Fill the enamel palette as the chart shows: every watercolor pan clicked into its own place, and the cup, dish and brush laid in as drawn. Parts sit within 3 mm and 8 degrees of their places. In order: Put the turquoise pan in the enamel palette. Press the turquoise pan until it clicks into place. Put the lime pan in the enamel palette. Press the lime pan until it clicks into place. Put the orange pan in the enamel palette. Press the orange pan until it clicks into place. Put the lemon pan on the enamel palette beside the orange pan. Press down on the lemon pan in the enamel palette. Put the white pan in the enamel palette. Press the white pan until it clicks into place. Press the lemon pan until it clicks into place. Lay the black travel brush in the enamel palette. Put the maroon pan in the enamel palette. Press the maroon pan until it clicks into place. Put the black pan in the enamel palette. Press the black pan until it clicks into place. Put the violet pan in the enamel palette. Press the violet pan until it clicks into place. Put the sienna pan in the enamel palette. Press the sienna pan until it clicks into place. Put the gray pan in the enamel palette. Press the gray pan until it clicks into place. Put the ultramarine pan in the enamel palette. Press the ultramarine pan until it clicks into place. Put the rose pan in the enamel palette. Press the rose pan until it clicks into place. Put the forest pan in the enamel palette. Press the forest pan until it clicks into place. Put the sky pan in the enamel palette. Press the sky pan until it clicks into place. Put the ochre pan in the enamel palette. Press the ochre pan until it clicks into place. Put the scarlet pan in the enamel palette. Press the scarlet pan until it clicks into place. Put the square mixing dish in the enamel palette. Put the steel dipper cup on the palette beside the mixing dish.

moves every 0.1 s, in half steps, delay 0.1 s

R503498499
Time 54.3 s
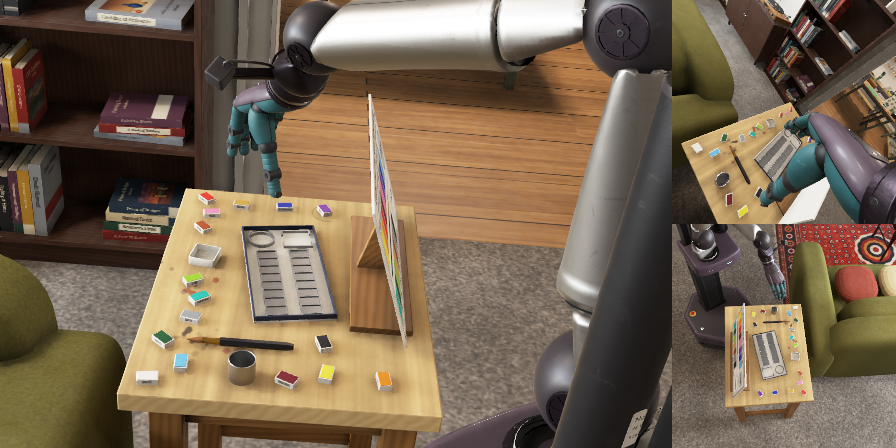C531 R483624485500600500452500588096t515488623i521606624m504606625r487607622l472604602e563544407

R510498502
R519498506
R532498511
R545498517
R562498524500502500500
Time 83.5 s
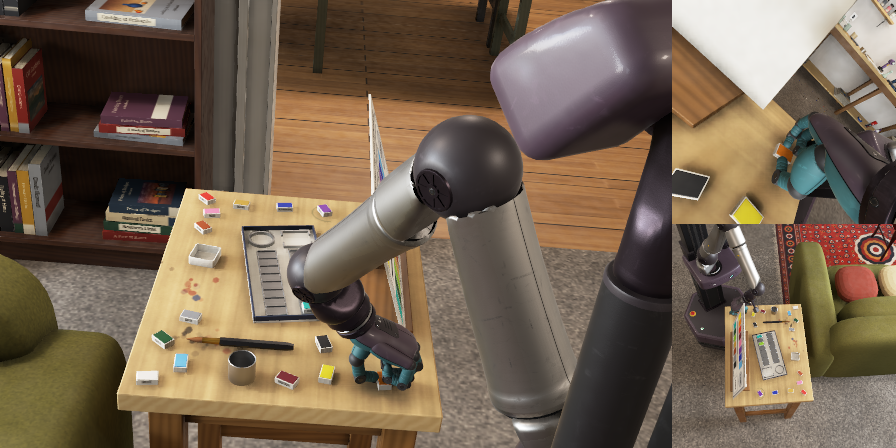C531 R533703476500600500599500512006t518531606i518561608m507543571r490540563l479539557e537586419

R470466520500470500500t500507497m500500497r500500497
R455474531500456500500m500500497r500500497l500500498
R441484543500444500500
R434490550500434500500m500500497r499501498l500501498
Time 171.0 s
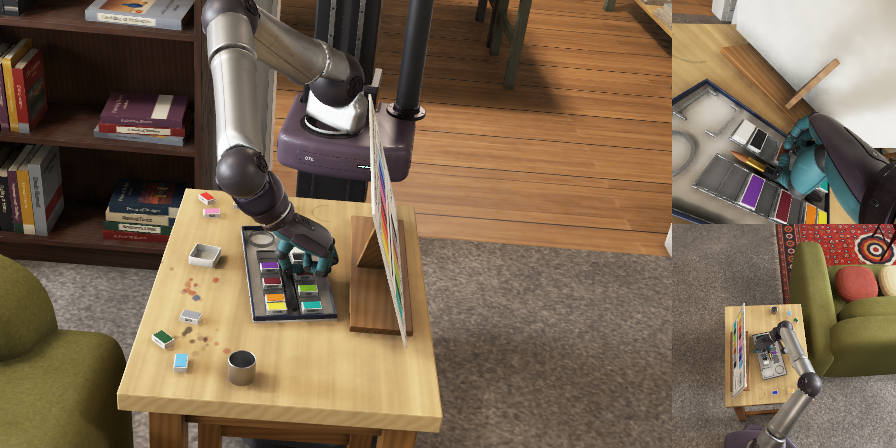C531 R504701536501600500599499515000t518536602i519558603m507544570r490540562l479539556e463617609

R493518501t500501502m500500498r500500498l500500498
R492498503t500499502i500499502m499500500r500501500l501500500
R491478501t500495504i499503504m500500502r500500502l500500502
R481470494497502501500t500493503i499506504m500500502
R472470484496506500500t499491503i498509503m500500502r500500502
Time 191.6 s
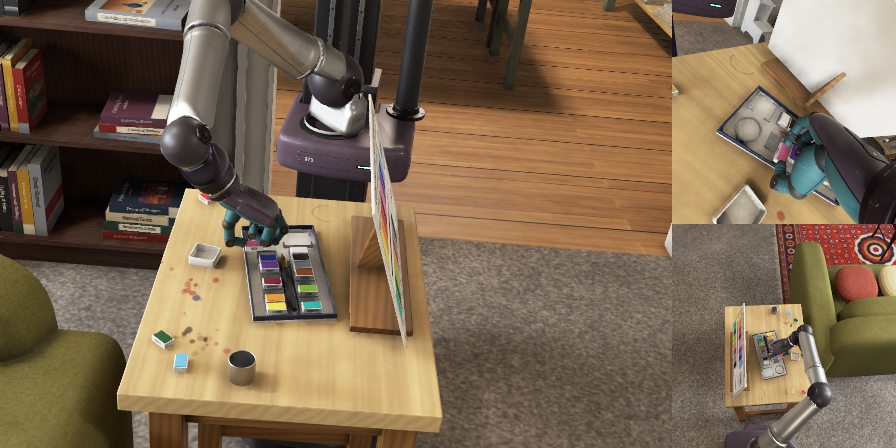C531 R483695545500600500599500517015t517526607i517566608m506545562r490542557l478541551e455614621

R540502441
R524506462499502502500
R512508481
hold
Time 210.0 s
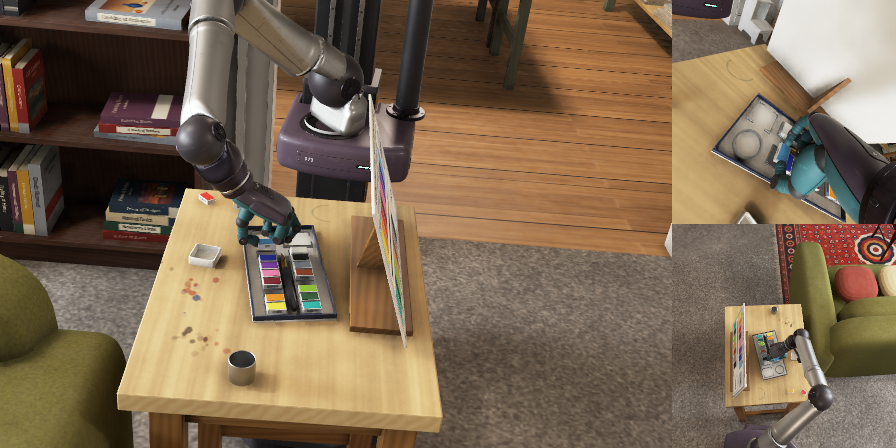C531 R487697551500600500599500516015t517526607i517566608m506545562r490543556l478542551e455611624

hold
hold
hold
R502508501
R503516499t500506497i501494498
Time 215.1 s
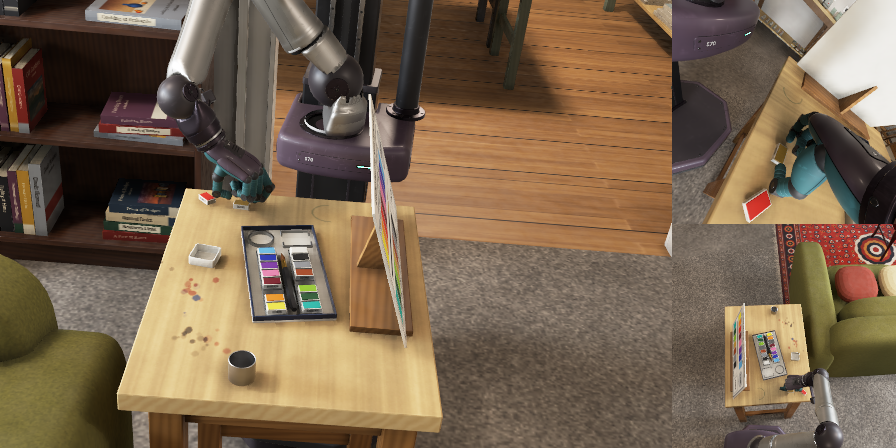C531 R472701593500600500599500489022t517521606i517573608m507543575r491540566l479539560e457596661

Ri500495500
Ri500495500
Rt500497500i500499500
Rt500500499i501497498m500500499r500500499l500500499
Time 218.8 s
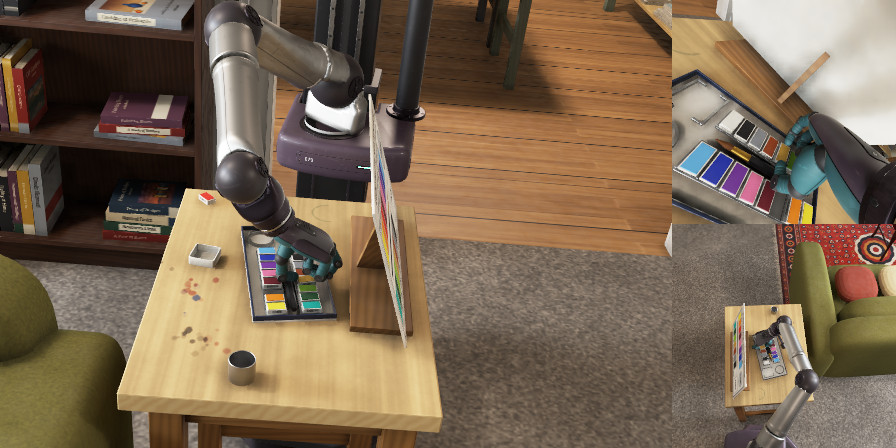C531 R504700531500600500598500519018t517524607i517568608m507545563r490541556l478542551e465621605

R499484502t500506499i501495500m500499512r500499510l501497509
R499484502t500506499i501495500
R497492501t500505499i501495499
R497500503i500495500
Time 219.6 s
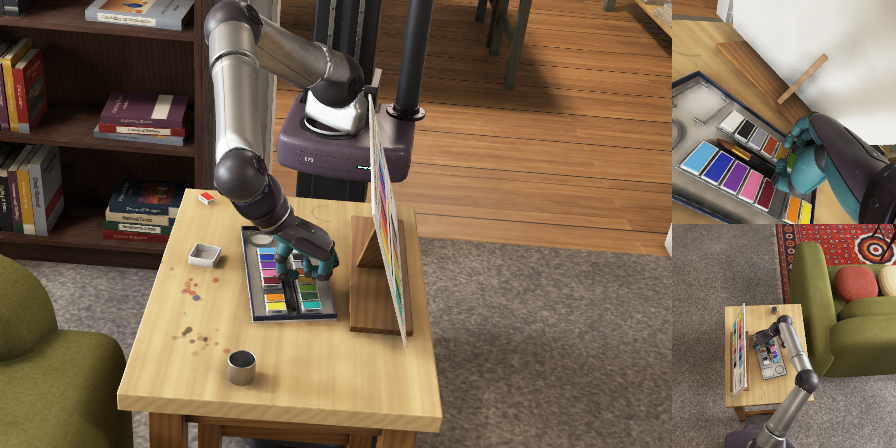C531 R504700531500600500598500519009t517529606i518562608m507543575r490540566l479539560e465621605

R499528502t500501500i500498500m500500499
R499528502t501502499i501495499m500500497r500500498l500501498
Rt501505498i501493498r500500497l501500497
Rm500500497l501500497
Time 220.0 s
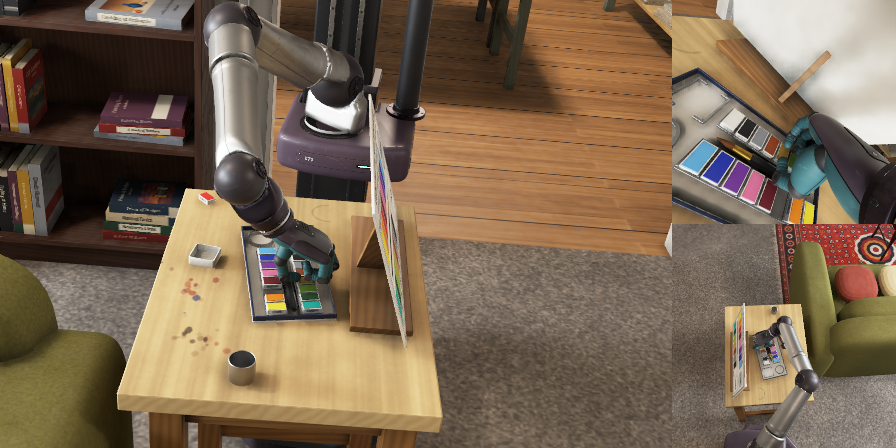C531 R504701531501600499598499519006t517531605i518561606m507543573r490540566l479539559e465621604

Rt500504500m500500497r500500497l501501497
Rm500500497r500500497l501500497
Rm500500497l500500498
R492516503r500500498l500500498
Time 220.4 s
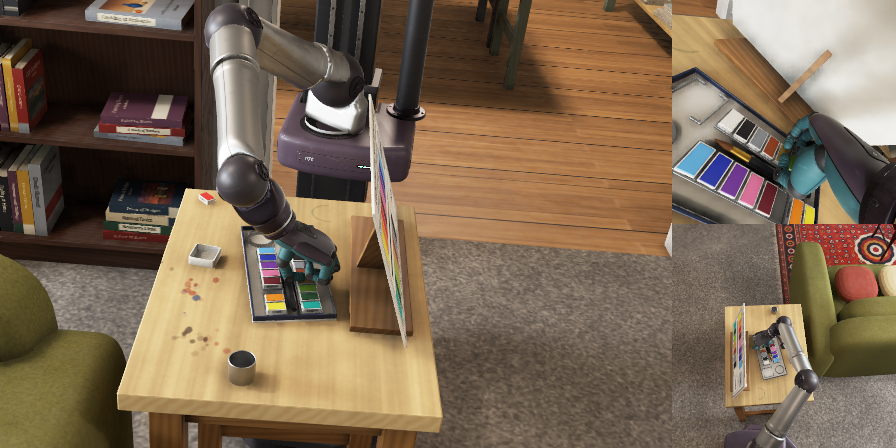C531 R505701531501600500598499519000t518536602i519558603m507544569r490540562l479540555e465622604

R492498503t500499503i500499502m499500500r500501500l500501500
R491478505t500495504i499503503m500499503r500500502l500500502
R484470513499506502500t500493504i499506504m500500505r500498503l500501504
R478470528499512502500t500492502i499509503m500500505r500498503l500500503
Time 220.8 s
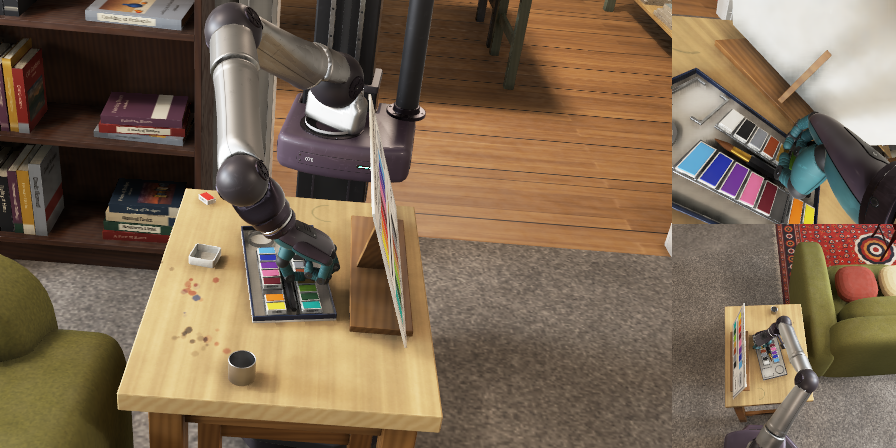C531 R504701531500600500598500519000t518536604i519558605m506543569r490541561l479540555e465621604

R463478552500522500500t499489501i498512501m500501503r500500502l500500503
R448488574500532500500t499490501m500500502r500500502
R430494596500542500500m500500501r500501501
R417498611500550500500t500498499r500501501
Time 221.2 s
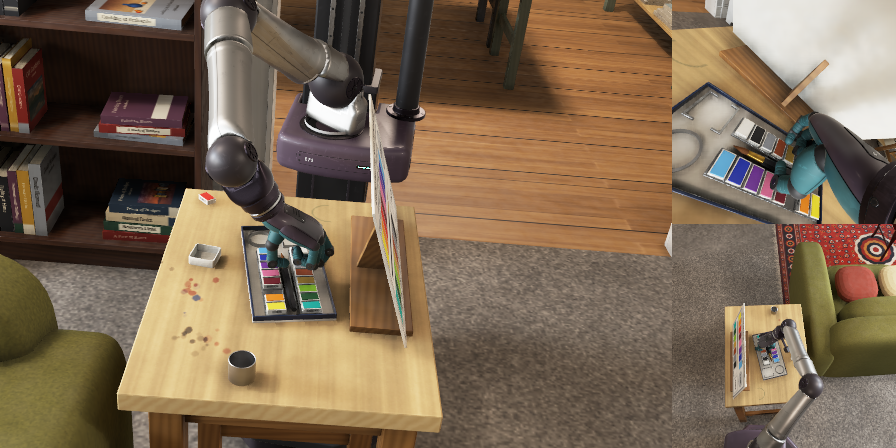C531 R499697537500600500600500509018t517524607i517571608m506543574r490539564l478540559e461614613

R411500621500554500500t500500499r500501501
R409500625500556500500
R408500626501556498500
R408500626501556498500
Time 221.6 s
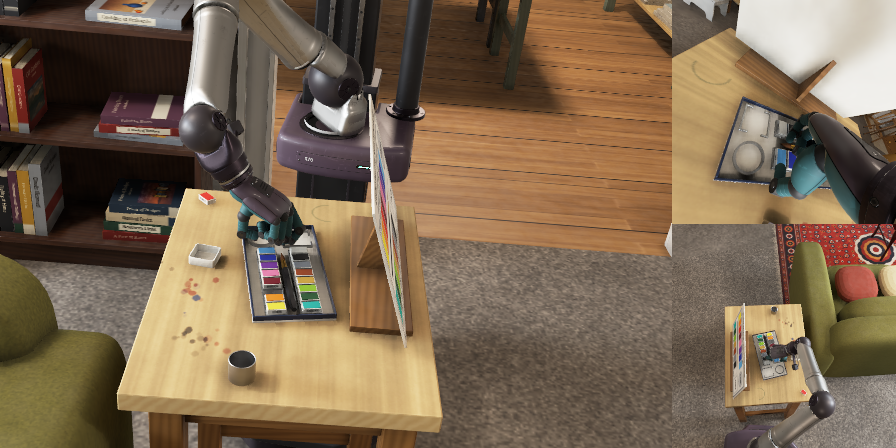C531 R483697558500600499597500476021t517522606i517572607m506543574r490540566l478540559e457601640

R408502626500556500500
R408500626500556500500
R412500624500554500500
R416500619500552500500
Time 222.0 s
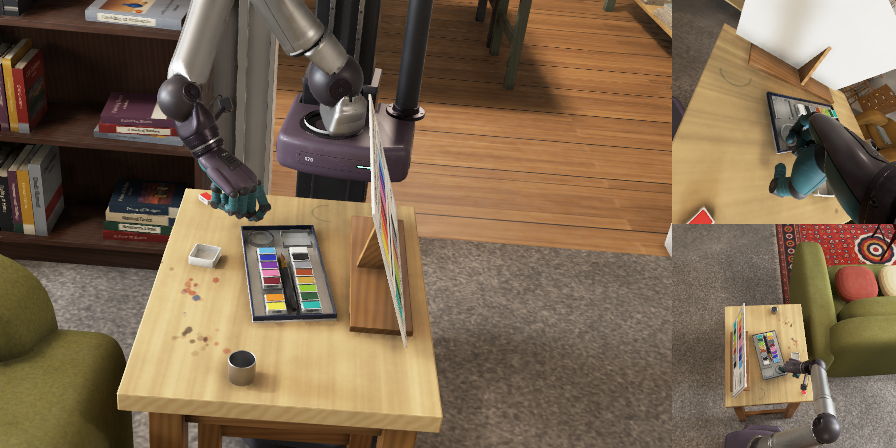C531 R470697575500600499587499451021t517522606i517572607m506543574r490540566l478540559e459595656

R427500602502546501500
R439502583502538501500
R458504558502526501500
R474508537500516500500
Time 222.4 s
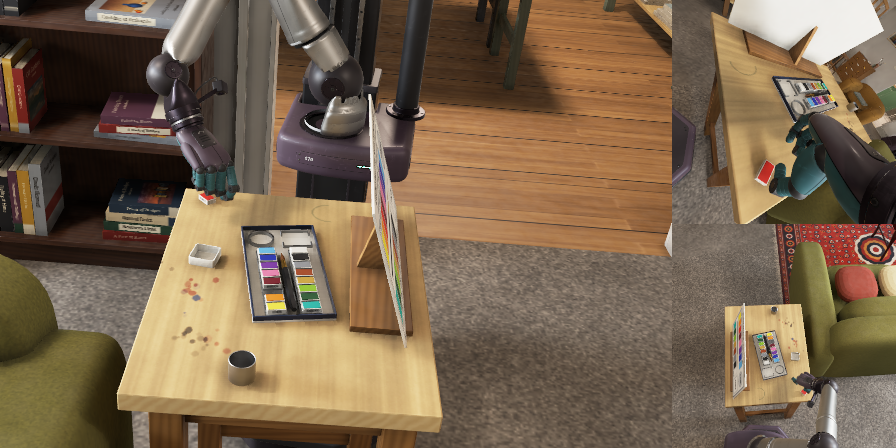C531 R457697593500600499570500428021t517522606i517572607m506543574r490540566l478540559e467590672

R488508519
R494508508
hold
hold
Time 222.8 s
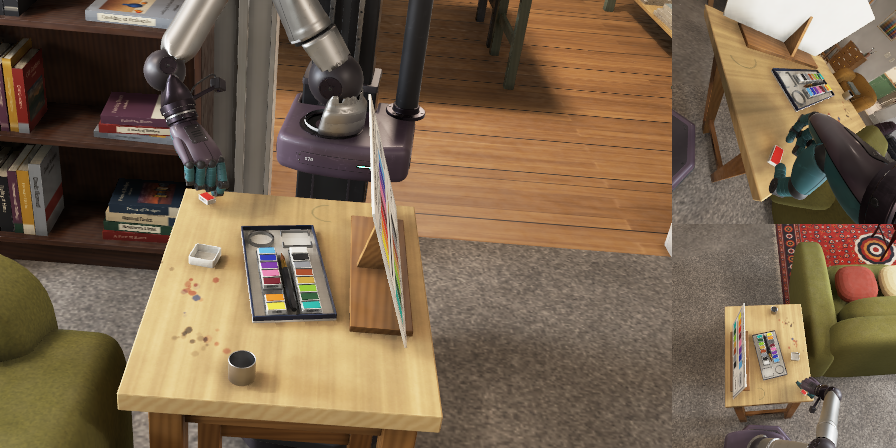C531 R454698597500600499566499425021t517522606i517572607m506543574r490540566l478540559e467590674

hold
hold
R502510501
R504522502
R504528502
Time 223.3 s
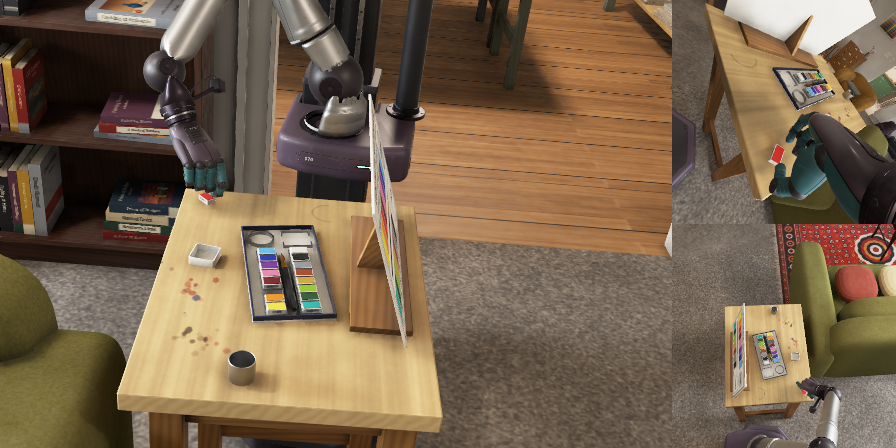C531 R454699597500600499566499425021t517522606i517572607m506543574r490540566l478540559e466590673

R502524501t500505500i500495500
R502518501
hold
Ri500495500
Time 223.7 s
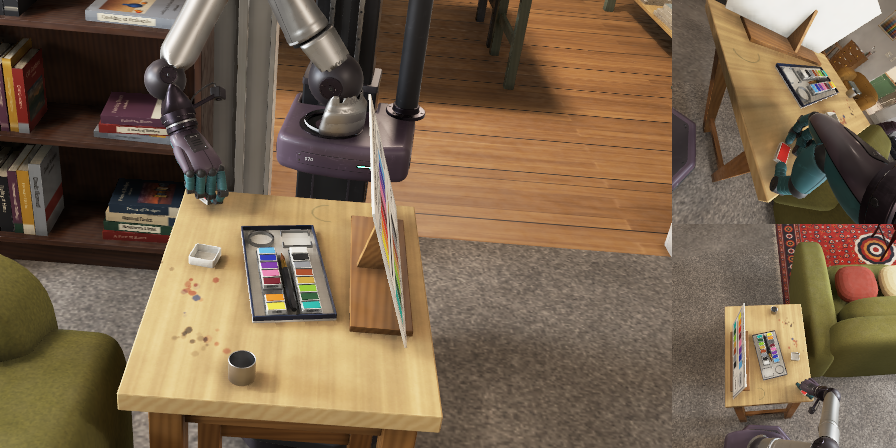C531 R455703597500600499566499425015t517526606i517568608m506543574r490540566l478540559e463592673

R500500500t500498500i500499500
Rt500501499i500496498m500500498r500500499l500500499
Rt500505498i501494497m500500497r500500497l500500497
R502492501t501506498m500500497l501500497
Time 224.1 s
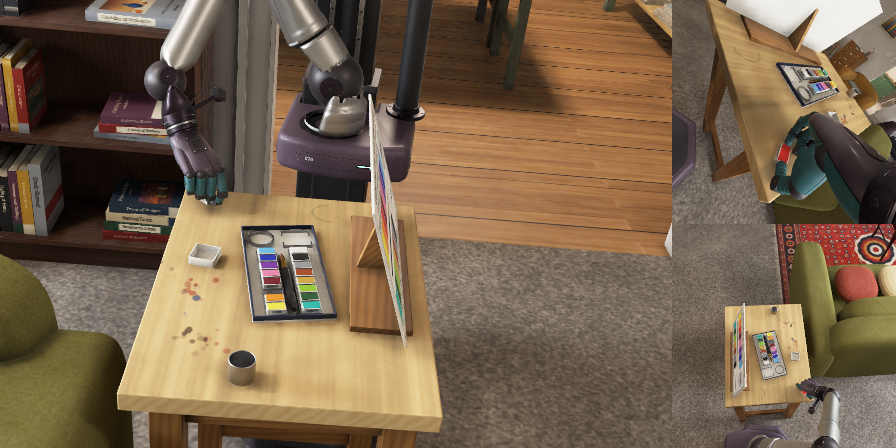C531 R455703597500600499566499425015t517525606i517566607m506543573r490540565l478540559e463592673

R503482499t501508498i501492498m500500497r500500497
R507472488500494500500m500500497r500500497l501501498
R516464472500488500500m500500497l500500498
R529464445500478500500m500500497r500500497l500500498
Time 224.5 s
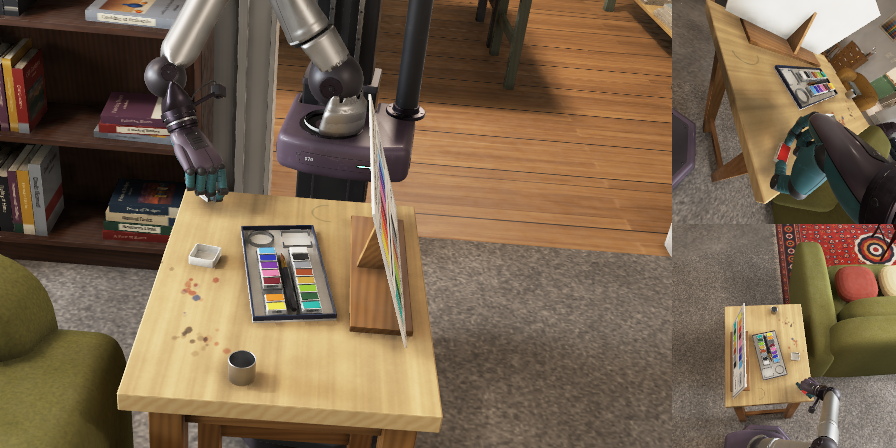C531 R455700595500600499568499427014t517526607i517566608m506543569r490540561l479540555e465591672

R541468422500468500500m500500497r500500497l500500498
R554478397500460500500
R562488378500452500500i502492496m500500497r500501498l500501498
R569496366500448500500
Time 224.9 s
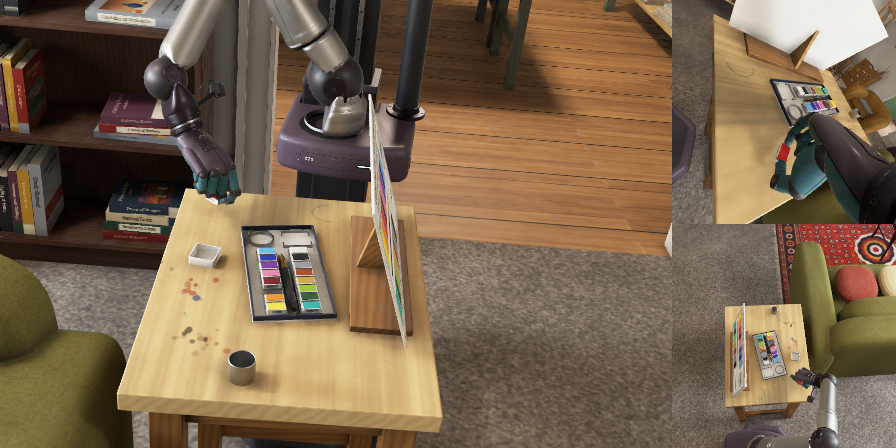C531 R461696583500600499579500439014t518526607i517566608m506543566r490540558l479540553e463592666

R570498362500446500500
R572498363500446500500m500501499r499501499l500501499
R572498363500446500500
R572500363499446502500
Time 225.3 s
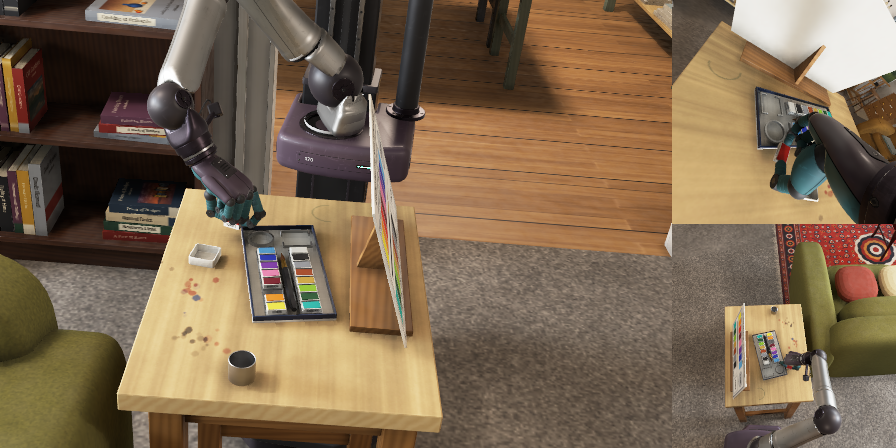C531 R472695561500600500594500465014t518526607i518566608m506544563r490541557l478542551e455600646

R572500363499446502500m500501499r500501499
R571500367497446501500
R568498374498450499500
R558500392500456500500
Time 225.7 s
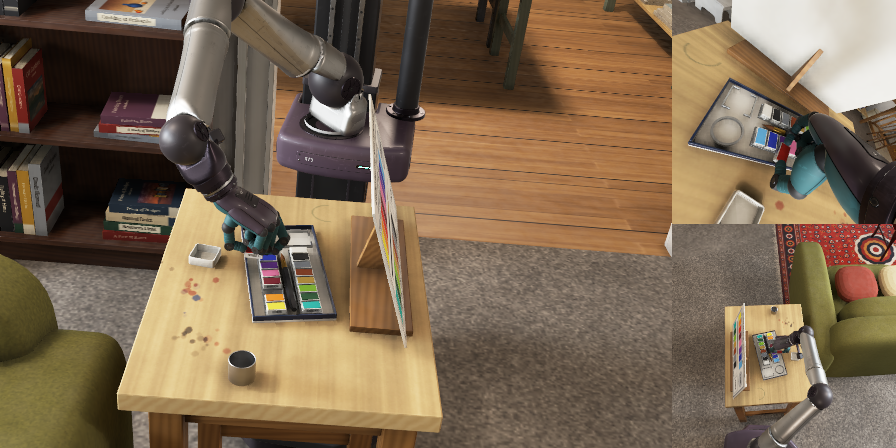C531 R483695539500600500600500495015t518526607i518566608m506545563r490542556l478542551e456612622

R550500412500464500500
R534504440499476502500
R522506464499484502500
R510506480
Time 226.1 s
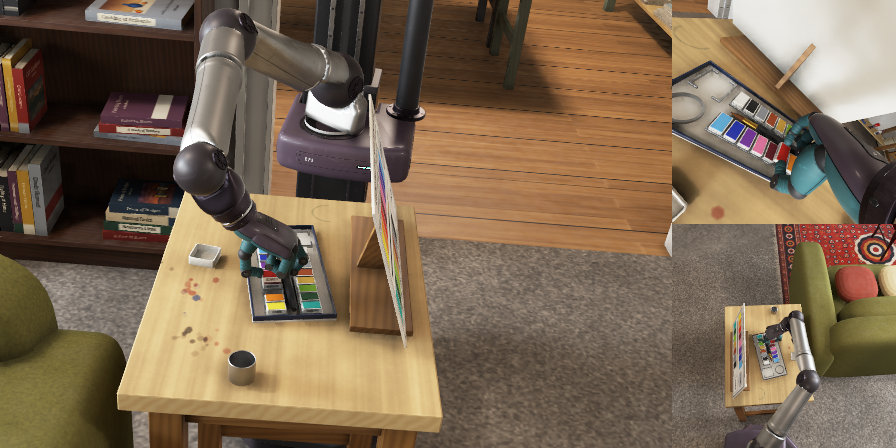C531 R490696525500600500599500513015t518526607i518566608m506545562r490542556l478542551e463624604

R506506492
hold
hold
R499500502
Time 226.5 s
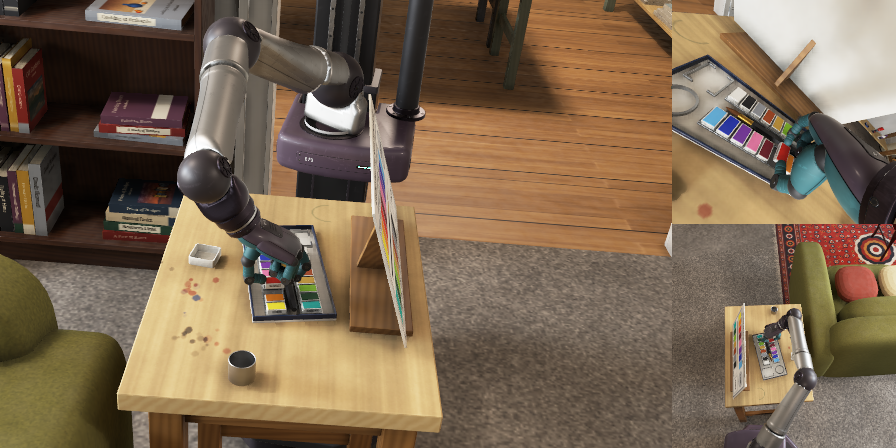C531 R491697523500600500599500516015t518526607i518566608m506545562r490542556l478542551e465626601

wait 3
R501508503
R501516503t500506498i500494498r500501500
R499520502t500502499i500498499
R499516502t500499500i500501500r500499500
